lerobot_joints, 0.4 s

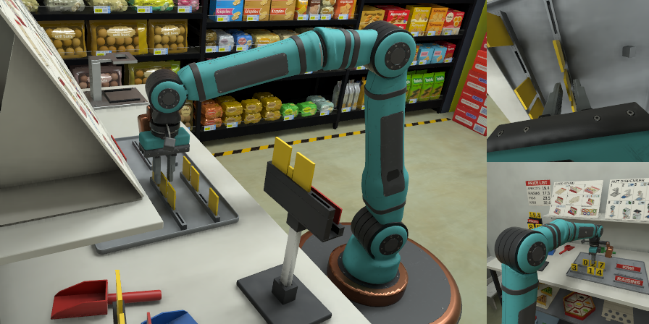R joints 33 9 97 0 74 79, 634 -371 69, 0 0 -100, 93 -37 0, 22. Camera 1313 384 678, -70 -53 -48, -64 76 10
{"j1.pos": 33.0, "j2.pos": 9.1, "j3.pos": 96.6, "j4.pos": 0.2, "j5.pos": 74.0, "j6.pos": 78.6, "grip.pos": 20}

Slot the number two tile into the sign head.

{"j1.pos": 33.0, "j2.pos": 9.1, "j3.pos": 96.8, "j4.pos": 0.2, "j5.pos": 73.8, "j6.pos": 78.5, "grip.pos": 0}
